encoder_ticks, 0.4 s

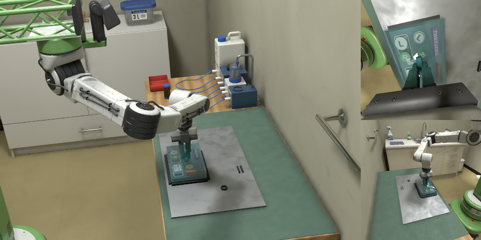R joints 55 84 -108 111 -103 76 -32, 711 5 869, 0 0 -100, 100 1 0, 13. Torso joints 434. Base. Camera 598 -1555 1861, 6 88 -47, 99 -10 -7
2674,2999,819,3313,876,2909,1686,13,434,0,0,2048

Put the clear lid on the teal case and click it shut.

2673,2996,816,3310,873,2906,1685,26,435,0,0,2048
